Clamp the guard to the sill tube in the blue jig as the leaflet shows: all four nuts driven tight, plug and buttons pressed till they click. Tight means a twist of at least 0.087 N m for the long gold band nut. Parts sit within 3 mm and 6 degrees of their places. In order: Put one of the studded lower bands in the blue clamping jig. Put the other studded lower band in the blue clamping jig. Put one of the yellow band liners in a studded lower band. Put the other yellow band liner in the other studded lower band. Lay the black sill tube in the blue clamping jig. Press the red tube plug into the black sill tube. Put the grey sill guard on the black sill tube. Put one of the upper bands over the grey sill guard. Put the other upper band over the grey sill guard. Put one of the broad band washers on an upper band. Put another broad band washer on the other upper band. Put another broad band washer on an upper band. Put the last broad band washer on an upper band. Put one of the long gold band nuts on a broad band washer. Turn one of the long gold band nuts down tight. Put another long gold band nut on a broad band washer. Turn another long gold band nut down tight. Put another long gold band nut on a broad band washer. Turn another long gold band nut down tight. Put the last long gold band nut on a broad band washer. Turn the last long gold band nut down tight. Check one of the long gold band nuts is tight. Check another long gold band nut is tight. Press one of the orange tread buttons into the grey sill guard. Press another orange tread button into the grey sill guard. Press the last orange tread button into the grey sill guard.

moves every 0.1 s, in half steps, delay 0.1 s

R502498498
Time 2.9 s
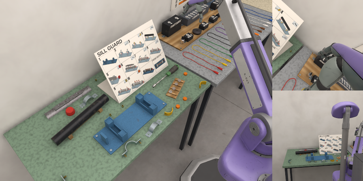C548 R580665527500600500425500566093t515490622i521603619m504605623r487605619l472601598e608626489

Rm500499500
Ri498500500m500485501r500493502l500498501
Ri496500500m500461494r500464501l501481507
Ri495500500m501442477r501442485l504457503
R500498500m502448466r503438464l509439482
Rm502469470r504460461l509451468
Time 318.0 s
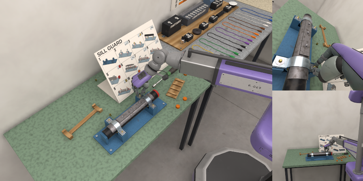C548 R506716429500600499406499467000t516541621i516560622m507533570r492528564l483531556e553664431

R500498500500514500500
R500496500500510500500
R502496500500508500500
R500496500502506500500
R500498500500506502500
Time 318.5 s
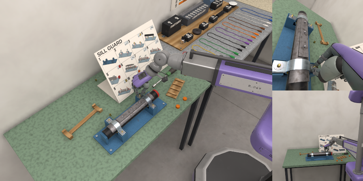C548 R506716428500600499403500475000t515542621i516560622m507533570r492528564l483531556e554664429

R500498500500506502500
R502496500500510500500
R500496500500514500500
hold
hold
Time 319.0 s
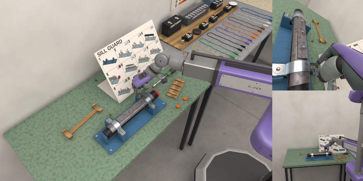C548 R505716428500600499402500483000t515541621i516560622m507533570r492528564l483531556e555664427

hold
Rt503520490i503482494r500500499
R500496500500502500500t499500500i500501500r500499500
Rt500499500r499500500
R502498500r500501500
R502498502t501501499i500501500r500501500
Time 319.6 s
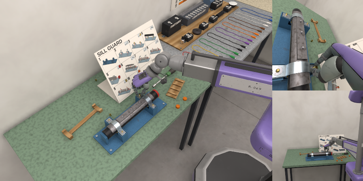C548 R505715428500600499401500484000t515539622i517561622m507533570r492528565l483531556e555664427

Rt501501499r500500499
R502496502t500496499i499505501m500500501r500499500l500500501
Rt500491499i499506501m500500503r500500503l499500505
Rt500491500i499504501m500502511l500499507
Rt500495500m500501507r499502509l500501507
Rt500499501i500499500m499503511l500501505
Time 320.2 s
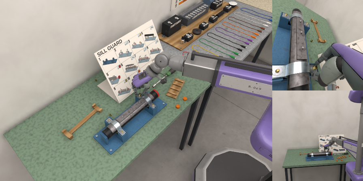C548 R505715428500600499401500484004t515531621i516567623m507533574r492528568l482530560e555663427

R502498500500492500500i500498500m499503508l500501503
R502498500500478500500r500501503l500501502
R502498502500466500500t500501500r500501503l500501506
R502498502500460500500m500500502
R502498502500460500500m500500501
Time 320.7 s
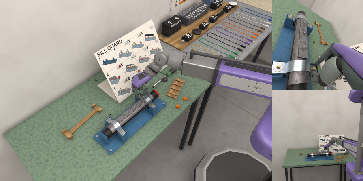C548 R505715428500600500404500472006t515530622i516565623m506536586r491530576l482532566e554663429

R502498500500460500500
R502498502500462500500
R500498502500462500500
R500498502500462500500
R500498500498460500500
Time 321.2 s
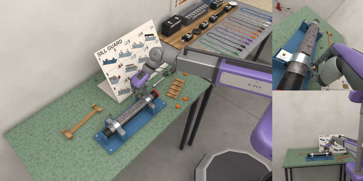C548 R505715428500600500418500442005t515530622i516565623m506536587r491531578l482532570e548663436

R502498500500460500500
R502498502500460500500
R502498502500462500500
R502498502500462500500
R502498500500462498500
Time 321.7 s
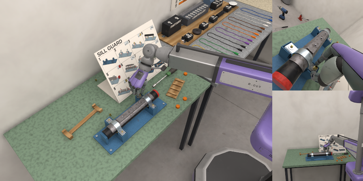C548 R505715429500600500442500419005t515530622i516565623m506536587r491531578l482532570e541664442

R502498500500460498500
R500498500500460500500
R500498502500462500500
R502498502500470500500
hold
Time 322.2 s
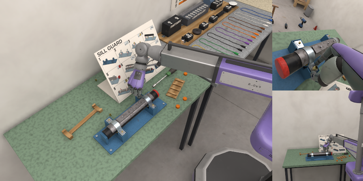C548 R505716429500600501471500404005t515530622i516565623m506536587r491531578l482532570e532664445

R504496499
hold
hold
R502498500
R500498500498500498500
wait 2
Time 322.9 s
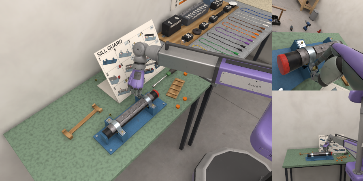C548 R505715428500600500478500403005t515530622i516565623m506536587r491531578l482532570e530664445

hold
Rt500502500i500498500
Rt500505500i501495499
hold
Rt500505500
Rt500504500i499503501
Rt500504500
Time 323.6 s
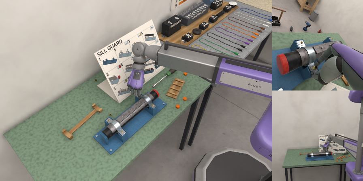C548 R504716428501600499478500403000t515535622i516560622m506536587r491531578l482532570e529664445

Rt500504500
Rt500500499i500498500
Rt500499499i501496499
Ri501495499
hold
Rt500499500i499506501
Rt502513495i501494498m500499498r500500498l500500499
Rt504527487i504479492m500498496r500499496l501500497
Rt505536478i506466484m500498496l502499496
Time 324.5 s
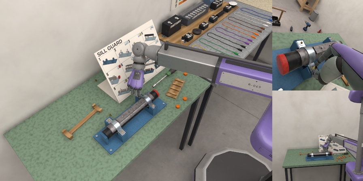C548 R504716428501600500478500403000t515537621i516562622m506536586r491531578l482532570e529664445

Rt505533480i504469485m500498496r500499496l502499496
Rm501498496r500499496l501499496
Rt508532480m501498496r500499496l501499496
Rm501499496r500499496l501499496
Rm500499496r500499496l501500496
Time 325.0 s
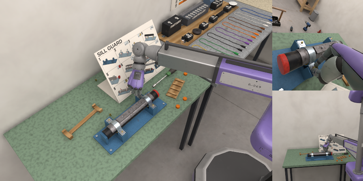C548 R505716428501600499478500403000t513540620i517558621m506535582r491530573l483531563e530664445

Rm500499496r500499496
Rm500499496r500499496
R500496500500502502500m500499496r500499496l500500498
R500496500500504502500t509532480m500499496r500500496
R502496500500508502500m500499496r500500496l500501499
R500496500500508500500m500499496
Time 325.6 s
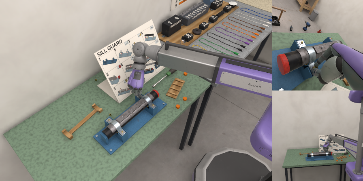C548 R505716429500600500477500403000t513540620i517558621m506534577r492528567l484530557e530664445

R500496500500508500500m500499496r500500497
R500496500500508500500m501499496
R502496500500510502500
R500496500500510502500
R500496500500510500500t510532479i505470486m500500499r500501498
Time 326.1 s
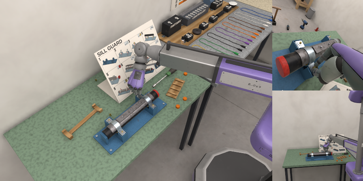C548 R505716429500600499470500405000t513540620i517558621m507533571r492528565l483531556e532664445

R500496500500510500500
R500496500500510500500
R500496500500508502500
R500498500500508502500
R500498500500510500500t511532479
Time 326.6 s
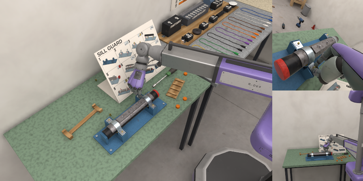C548 R505716429500600499463500407000t513541620i517558622m507533570r492529565l483531556e534664445

R500496500500510500500
R500496500500510500500
R502496500500508502500
R502498500500510502500
R500498500502510500500
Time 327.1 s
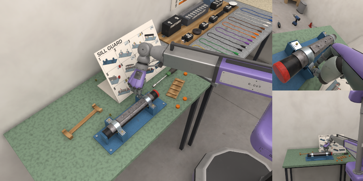C548 R505716429500600499456499410000t514541620i517559622m507533570r492529565l483531556e536664444

R500496500502510500500
R500496500500508500500t512532479i505470485
hold
R500498500500504500500
hold
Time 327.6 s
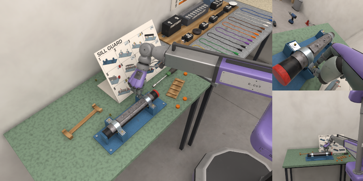C548 R505716429500600499451500413000t515540620i517558621m507533570r492529565l483531556e537664443

R502496500500504502500
R502496500500504502500
hold
R502496500500504500500
hold
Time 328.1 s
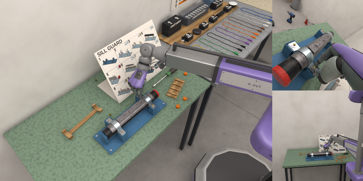C548 R505716429500600500449500414000t515540620i517558621m507533570r492529565l483531556e538664443

R502496500500504500500
hold
R502498500500504500500
R502498500500504500500
R502498500500500500500
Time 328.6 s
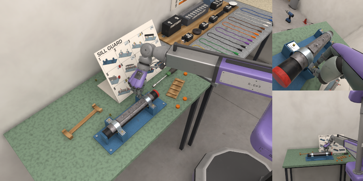C548 R505716429500600499447500415000t515540620i517558621m507533570r492529565l483531556e539664443

hold
hold
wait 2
R502496500500502502500t512533478i505471486
R500496500500506502500
R500496500500508500500
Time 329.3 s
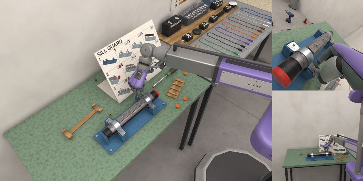C548 R505716429500600499447500415000t515540620i517558621m507533570r492529565l483531556e539664443

R502496500500510500500
R502496500500508500500
hold
R502496500500504500500
hold
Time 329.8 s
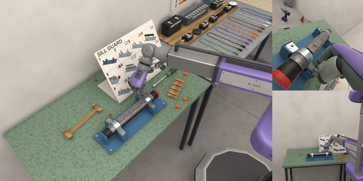C548 R505716429500600499442500419000t516540621i517558621m507533570r492529565l483531556e540664442

R502498500500500500500
hold
hold
hold
hold
R502496500500506500500
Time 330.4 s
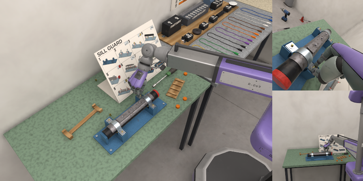C548 R505716429500600499442500419000t516540621i517558621m507533570r492529565l483531556e540664442

R502496500500510500500
R502496500500510502500
hold
hold
hold
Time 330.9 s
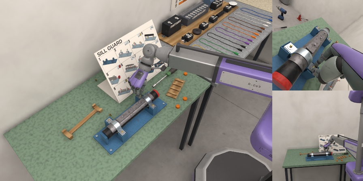C548 R505716429500600499438499422000t516540621i517558621m507533570r492529565l483531556e542664441

R502496500500506500500
R502496500500512500500
hold
hold
R502496500500502500500
hold
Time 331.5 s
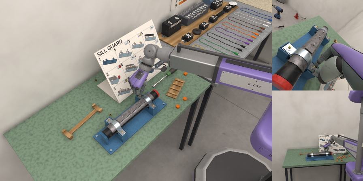C548 R505716429500600499434499425000t516540621i517558621m507533570r492529565l483531556e543664441

hold
Rt506518491i502485494r500500499
Rt501500500i500501500r500500499l499500500
Rt500499500r499500500l500500499
Rr499500500l501500500
Rt501500499i500501500r500501500l501500500
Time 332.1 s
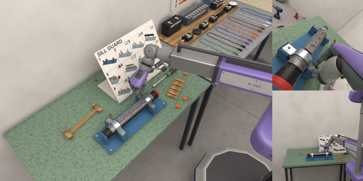C548 R505715429500600499434499425000t516537621i517560622m507533570r492529565l483531556e543664441

R502496500r501500500
hold
Rt499498501i498509501m499504517r499502513l499501514
Rt499498501i498505501l499501515
Ri498504501
hold
R504492501i500498500
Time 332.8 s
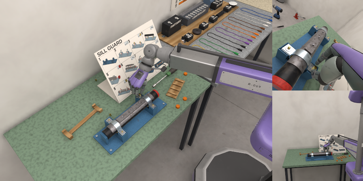C548 R504715429500600499433500425002t515535622i515567623m506536587r491531578l482532570e543664441

R504480501t499496500
R502464502
R502450500t500497500
R502454500
R504472499
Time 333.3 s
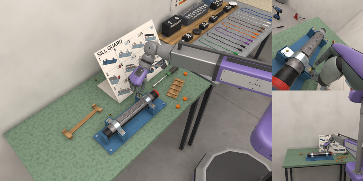C548 R504710429500600500433500425005t515531622i515565623m506536587r491531579l482532570e543659441

hold
hold
hold
R520492525498510502500t500498500i500501500
R539484550495520505500
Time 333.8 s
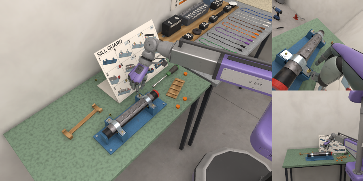C548 R505706429500600499433499426005t515531622i515565623m506536587r491531579l482532570e543656441

R558478578493528507500
R563478587491532508500
R565478597491534508500
R563480599491534506500
R561486601492530503500
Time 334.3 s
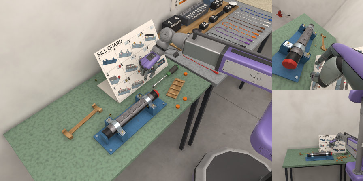C548 R518702448493600493417491445007t515529622i515566623m506537587r491531579l482532570e560655453

R559490602494526503500
R558498604496520501500
R557502602498516498500
R559506602499516496500
R561504599502518498500
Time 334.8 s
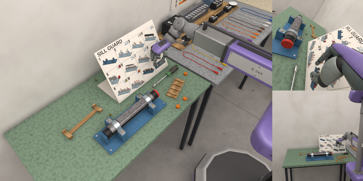C548 R531701473491599490408488462007t515529622i515566623m506537587r491531579l482532570e576655471

R563504599502522498500
R563502599502528500500
R561502599502532500500
R559502600500534500500
R554504603500534500500
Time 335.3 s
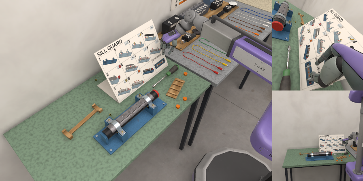C548 R546702497489599493402488482007t515529622i515566623m506537587r491531579l482532570e590655487

R544508604500536500500
R526516607502538498500
R503526605501536494500
R469538592505528491500
R439548571504518489500
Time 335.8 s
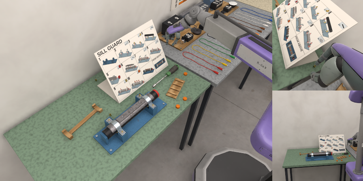C548 R552706523490599495401490512007t515529622i515566623m506537587r491531579l482532570e598658502

R420550544506506489500
R419546524506500489500
R427536510507498491500
R445526501505498493500
R469514499503498495500
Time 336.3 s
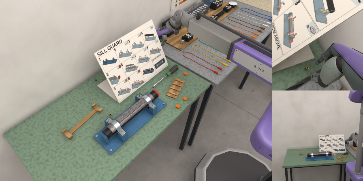C548 R535717532499600499401499515007t515529622i515566623m506537587r491531579l482532570e579665511

hold
hold
hold
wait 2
R500496498
R499496496
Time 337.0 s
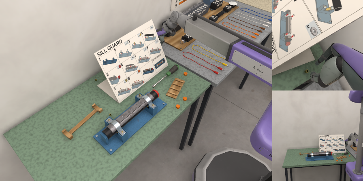C548 R532719532500600500401500515007t515529622i515566623m506537587r491531579l482532570e575667511

hold
hold
hold
R502522498500488500500
R501544496500476502500
R502552498500476502500
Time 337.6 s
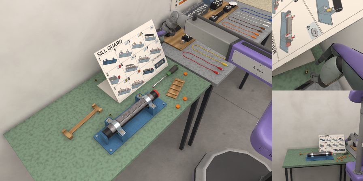C548 R532721531500600500401500510007t515529622i515566623m506537587r491531579l482532570e574670512

R502544498500484500500
R502534498
R502524498
R502512498
hold
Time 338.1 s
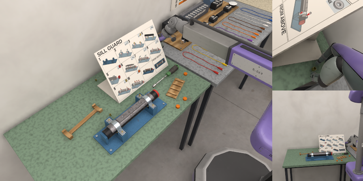C548 R532730531500600500400500500007t515529622i515566623m506537587r491531579l482532570e574677514

hold
R502498500
hold
Rt500504500i500496499
Rt500505500i501495499
Rt500505500i500497499
Rt500504500i500502500
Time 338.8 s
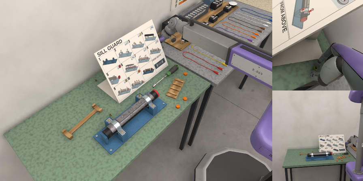C548 R532731531500600500400500500001t515533622i516561622m506537587r491531579l482532570e574677514

Rt500504500i499504501
Ri499504501
Rt500504500i500507501
Rt500504500
Rt500504500i500504500
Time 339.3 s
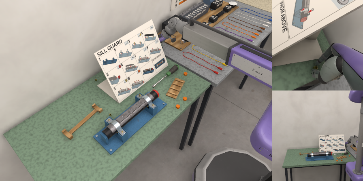C548 R532731531500600500400500500000t515538622i515568623m506537587r491531579l482532570e574677514

Rt500504500
Rt500504500
Rt500504500
Rt500503498i500497500m500499498r500500498
Rt500504498i500496500m500498496r500499496l501500498
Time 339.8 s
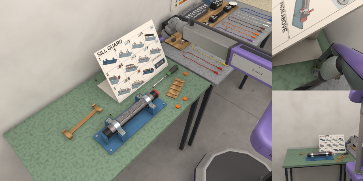C548 R532731531500600500400500500000t516540623i515570623m506537588r491531579l482532570e574677514

Ri500496500m500498496l501499497
Ri500497500m500498496r500499496l501499496
Rt499498501i500499500m500500501r500500501l500501503
Rt499502501i500497500
Ri500495499
Ri501495499
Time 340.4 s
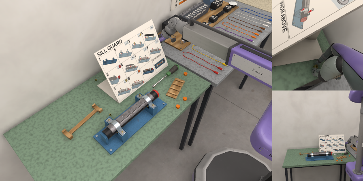C548 R532731531500600500400500500000t516540622i515566623m506537586r491531577l482532569e574677514

Rt500502499i500501500
Rt500507497i500497500m500498498r500500498l500500499
Rt501511495i501492499m500498496r500499496l501499496
hold
Ri501491498m501498496r500499496l502499496
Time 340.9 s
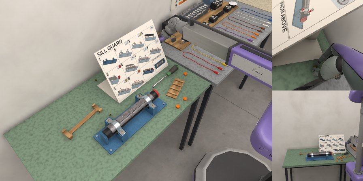C548 R532731531500600500400500500000t516542622i516564622m506537586r491531577l482532568e574677514

Rt500510496m501498496r500499496l502500496
Rm500498496r500499496l501500496
Rm500498496r500499496l501499496
Rm500498496r500499496l500499496
R502494500m500498496r500499496l500500496
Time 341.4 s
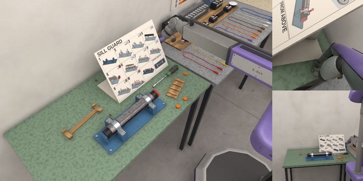C548 R532731531500600500400500500000t516542622i516563622m506536583r492529572l484531562e574677514

R502478500m500498496r500499496
R504456499500500502500m501499496r500500496
R520428499495502505500m501499496r500500496l500500499
R540408497489504510500
R565402489483504517500m500499496r500500497
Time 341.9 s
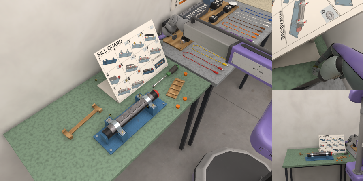C548 R533724531499600499400499501000t516542622i516563622m507535581r492528566l483531557e575672514

R577410475480504524500
R574424447482498525500
R560436421486492525500m500499496r500501498
R534456397493486519500
R513472384500484514500m500499496
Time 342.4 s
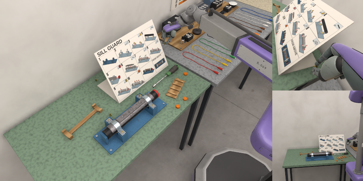C548 R549703519480597485402480501000t516542622i516563622m506535577r492529565l483531556e599659505

R493484373507482507500m500499496
R485488373509480503500
R477492372510480498500m501499497
R473494375511480494500
R471494375513480492500i501491498m500499497
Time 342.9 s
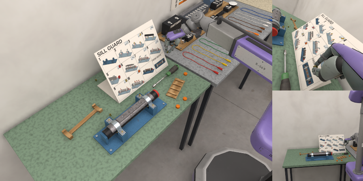C548 R547699493478597488404476487000t515542622i516563622m507534573r492529564l483531556e598657485

R469492375512480490500
R469492377510480488500
R469492377510480484500
R468494380508478485500
R467498378506476485500
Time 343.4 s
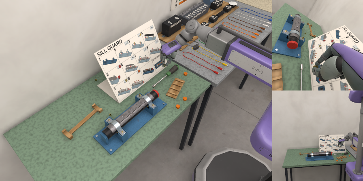C548 R539698460490599496406490468000t515542622i516563622m507533571r492529564l483531556e585651454

R466506380504474487500
R464512382503472491500
R460520383501468496500
R459526387502466498500
R458532395500466498500
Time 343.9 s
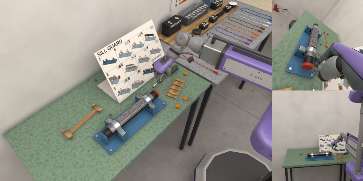C548 R531700434499600499414499449000t515542622i516563622m507533571r492529564l483531556e575651438

R460532405500470500500
R466528427500476502500
R475522445500482502500
R487514470498488500500
hold
